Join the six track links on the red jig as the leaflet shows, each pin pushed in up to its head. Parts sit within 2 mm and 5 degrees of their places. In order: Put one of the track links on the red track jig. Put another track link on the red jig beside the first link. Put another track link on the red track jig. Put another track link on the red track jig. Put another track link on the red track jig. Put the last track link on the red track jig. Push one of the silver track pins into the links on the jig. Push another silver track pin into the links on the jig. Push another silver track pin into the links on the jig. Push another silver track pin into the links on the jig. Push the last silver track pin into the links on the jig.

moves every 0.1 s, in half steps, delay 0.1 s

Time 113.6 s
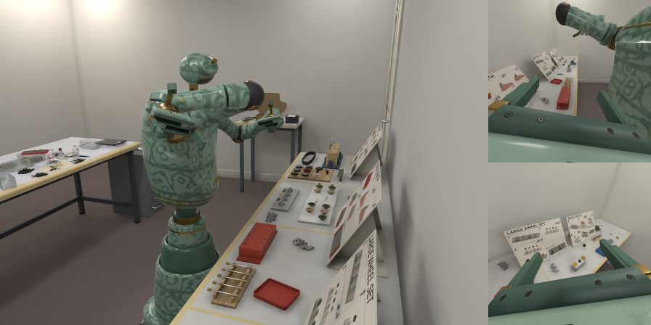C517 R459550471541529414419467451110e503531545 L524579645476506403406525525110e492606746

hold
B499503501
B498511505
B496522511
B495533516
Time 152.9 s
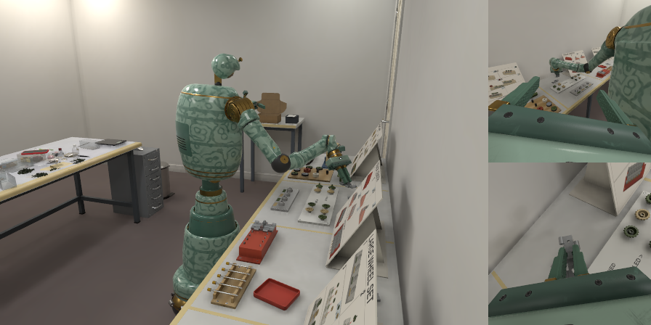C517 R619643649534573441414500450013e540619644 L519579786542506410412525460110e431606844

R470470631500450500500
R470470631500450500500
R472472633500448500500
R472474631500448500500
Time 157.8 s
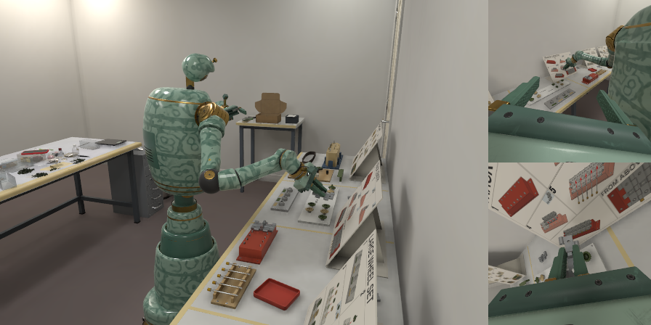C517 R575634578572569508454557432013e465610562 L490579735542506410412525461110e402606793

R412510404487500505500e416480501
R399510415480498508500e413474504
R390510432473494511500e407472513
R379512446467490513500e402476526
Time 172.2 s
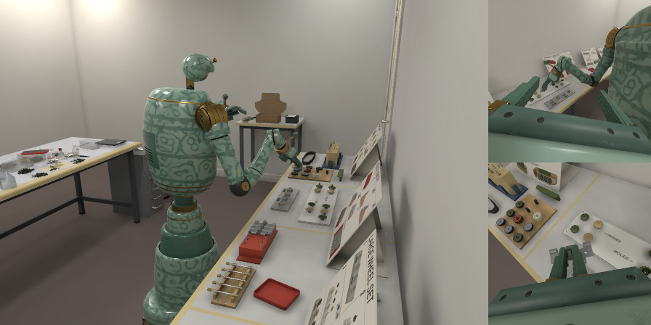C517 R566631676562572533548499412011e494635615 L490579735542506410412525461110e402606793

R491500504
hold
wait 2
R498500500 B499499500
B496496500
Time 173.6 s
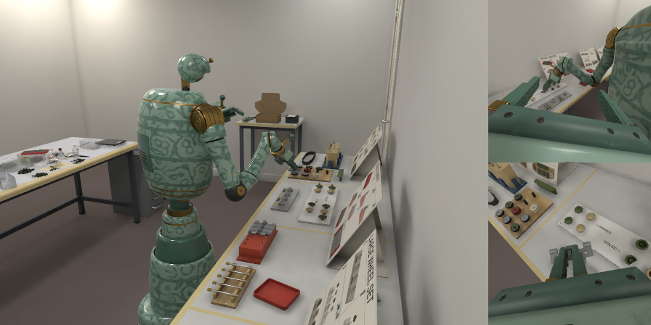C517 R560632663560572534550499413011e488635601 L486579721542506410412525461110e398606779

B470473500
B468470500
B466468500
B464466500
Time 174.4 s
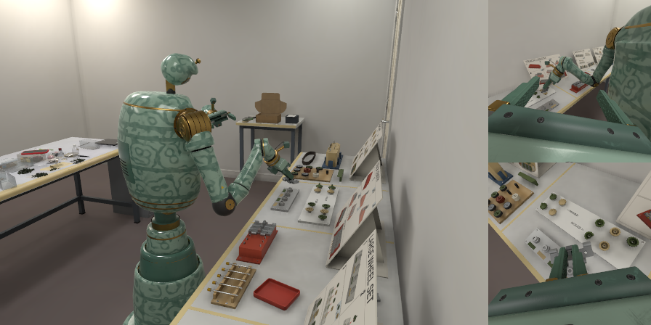C517 R549632628560572534550499413011e478635565 L475579685542506410412525461110e387606743

B457460500
B457459500
B456459500
B455459500
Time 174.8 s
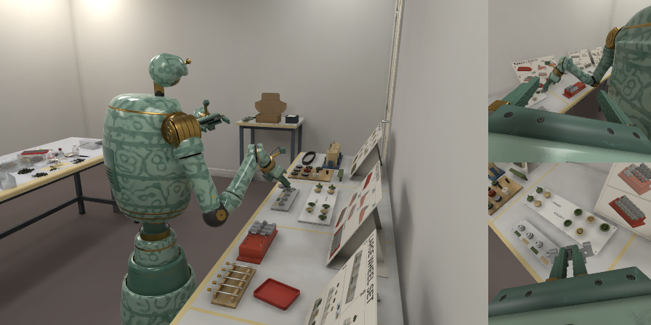C517 R542631604560572534550499413011e471635542 L468579662542506410412525461110e380606720

B455459500
B455458500
B457459500
B456459500
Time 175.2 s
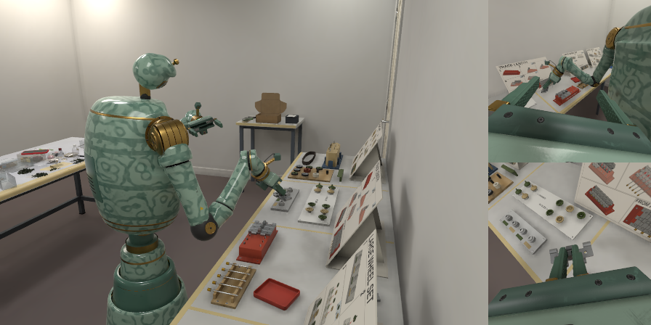C517 R534631580561572534550499413011e463635518 L461578638542506410412525461110e373606696

B457460500
B458461500
B460462500
B460463500
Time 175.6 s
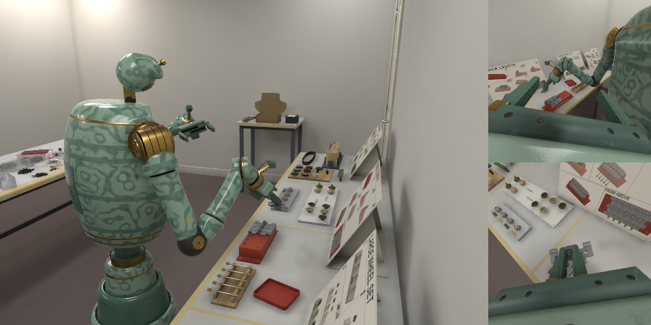C517 R527631557560572534550499413011e456635494 L454579614542506410412525461110e366606673

B462465500
B464466500
B466468500
B468470500
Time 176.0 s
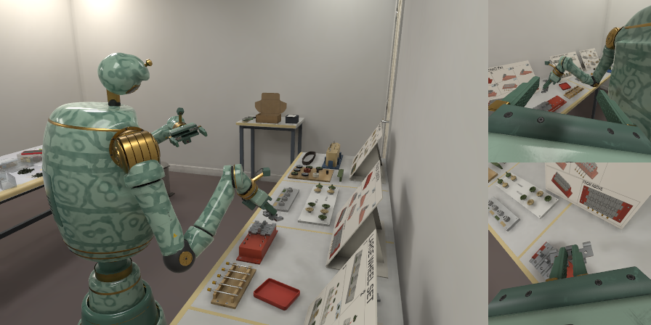C517 R521631536561572534550499413011e450635474 L447578593542506410412525461110e359606652

B471473500
B473475500
B475477500
R500498500 B477479500
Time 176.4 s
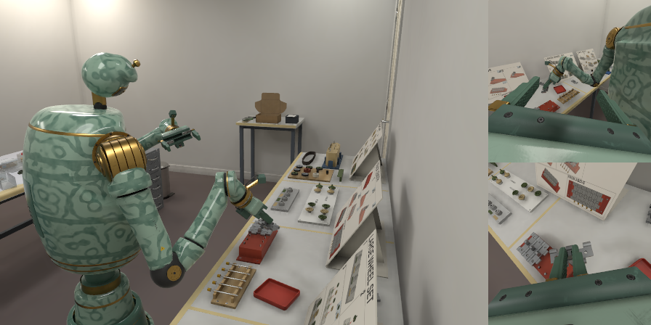C517 R516631520560572534550499413011e445635457 L443579577542506410412525461110e354606636

B481482500
B484485500
B487487500
B489490500
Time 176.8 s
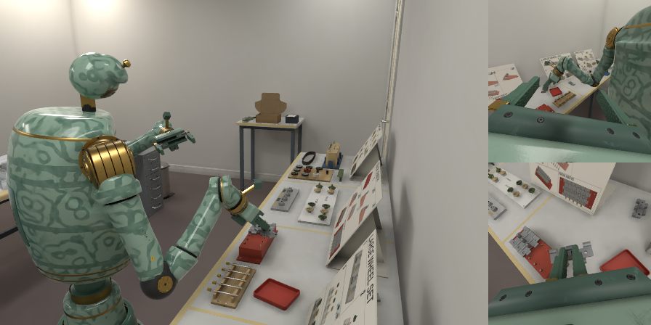C517 R513631509560572534550499413011e442635446 L439579566542506410412525461110e351606625

B492493500
B496496500
hold
hold
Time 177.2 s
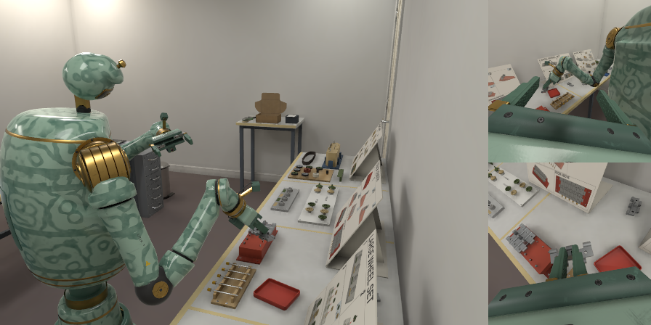C517 R512631504560572534550499413011e440635442 L438579562542506410412525461110e350606620

hold
hold
hold
hold
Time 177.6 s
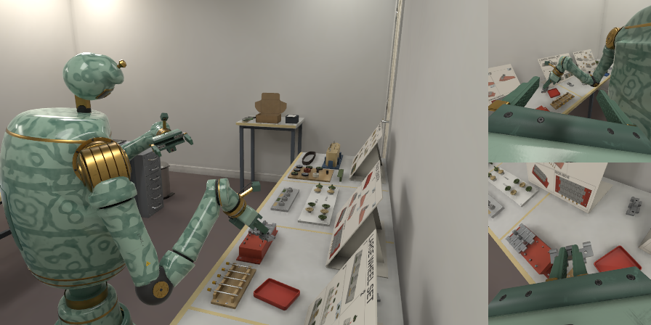C517 R512631504560572534550499413011e441635442 L438579562542506410412525461110e350606620

R500494502501502494500
R499488506502504488500
R499484514503506478500
R499482522504508470500
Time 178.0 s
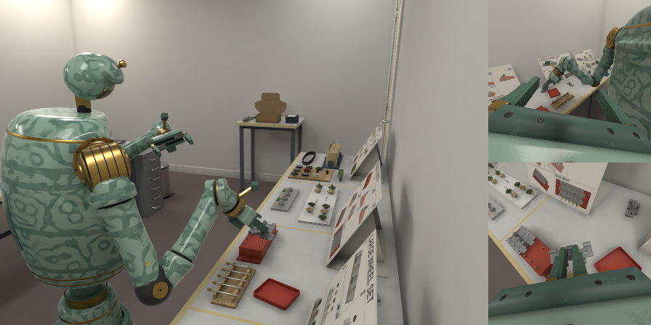C517 R512631505564569534549498413011e440636441 L438579562542506410412525461110e350606620

R497482532506506462500
R497484544508500461500
R495490562507488465500
R494494578508476471500
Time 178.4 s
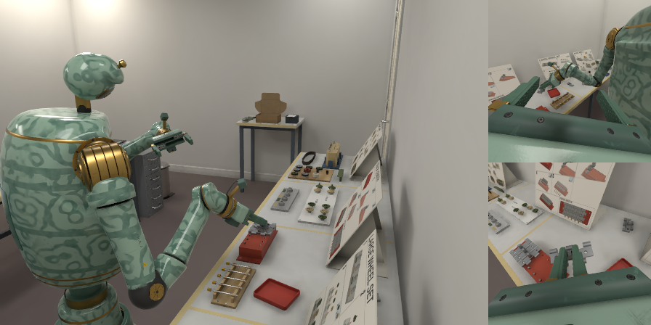C517 R512627511579551534544491411011e437636439 L438579562542506410412525461110e350606620

R494500587505462487500
R494508585502454502500
R493514570496452518500e573466491
R494516556491454525500e577462496
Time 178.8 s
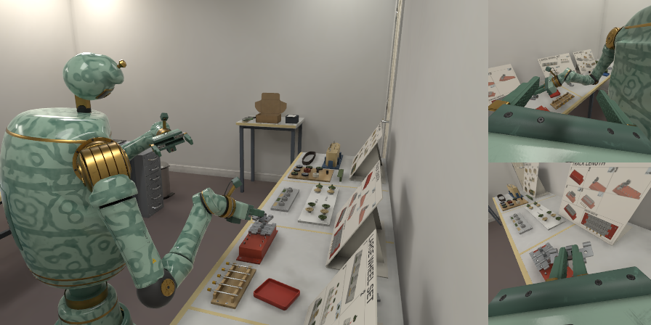C517 R510628529574541554562488423011e445633437 L438579562542506410412525461110e350606620

R494520546486458528500
R496526540482460527500
R497538532480462526500
R498550528482464525500
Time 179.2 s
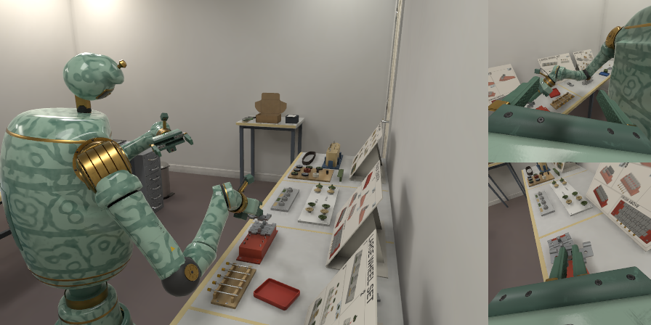C517 R509633539547558567584495446011e460625438 L438579562542506410412525461110e350606620

R498556518486472518500
R498552510489482512500e509494516
R497538504e498504512
R498522502
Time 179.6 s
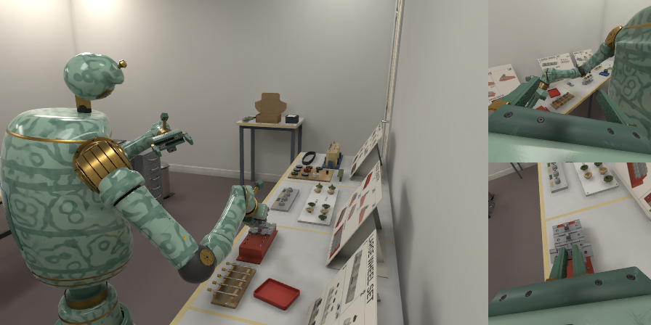C517 R508644543525570567593502464011e467620441 L438579562542506410412525461110e350606620

R500510500
hold
hold
hold
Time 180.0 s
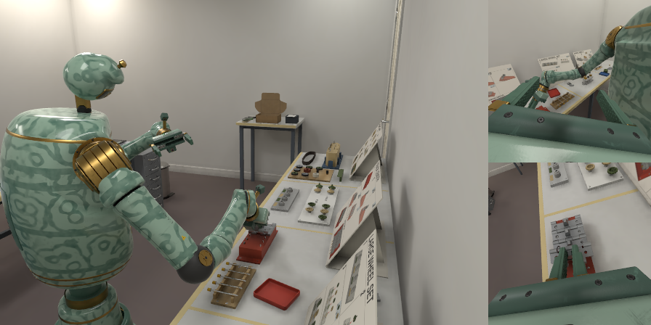C517 R508648544524571566593502464011e466620441 L438579562542506410412525461110e350606620

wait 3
R498500500500498500500
R498504500498498500500
R500508500
R500510502498498500500
R498510502498498500500
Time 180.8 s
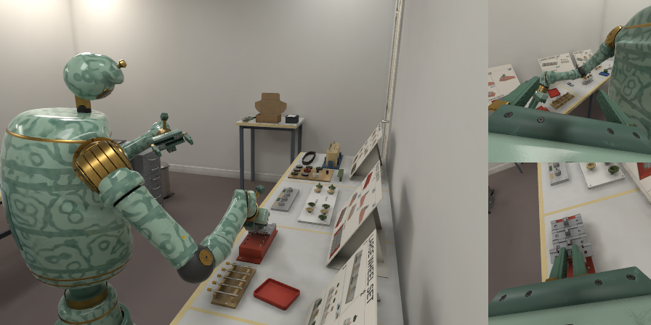C517 R508649544523572566594502465011e466620442 L438579562542506410412525461110e350606620

R498510502498498500500
R498510502
R500510500498500500500
R500510500
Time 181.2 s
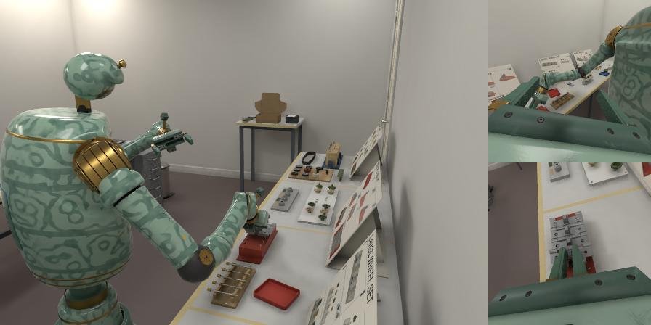C517 R508651544522572565594501467011e466621442 L438579562542506410412525461110e350606620

R498510498
R498510498
R500510498
R500510500
